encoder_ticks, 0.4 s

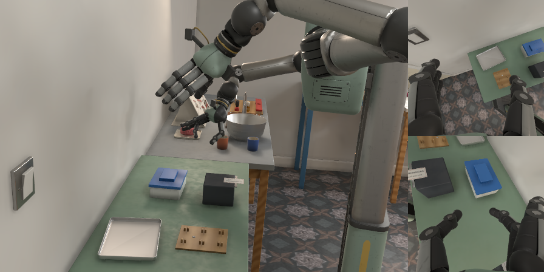R joints 24 66 -41 97 -52 13 109, 502 -270 163, 23 66 -71, 97 -13 19, 52, tips 0 -36 145, 23 98 133, 0 33 147, -23 102 129. L joints 68 122 -41 143 -64 14 -157, 379 435 496, 60 -5 -80, -22 -97 -11, 126, tips 0 76 145, 23 -74 147, 0 -74 147, -23 -74 147. Torso joints 931. Base. Camera 62 1489 754, 23 -92 -31, -96 -26 5
2325,2794,1579,3155,1458,2193,3288,52,0,-36,145,23,98,133,0,33,147,-23,102,129,2825,3431,1583,3672,1322,2207,260,126,0,76,145,23,-74,147,0,-74,147,-23,-74,147,931,0,0,2048

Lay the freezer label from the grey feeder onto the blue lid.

2051,2932,1602,3429,1837,2023,3202,24,0,-21,145,23,102,129,0,20,147,-23,102,130,2821,3426,1585,3670,1321,2203,262,126,0,76,145,23,-74,147,0,-74,147,-23,-74,147,931,0,0,2048
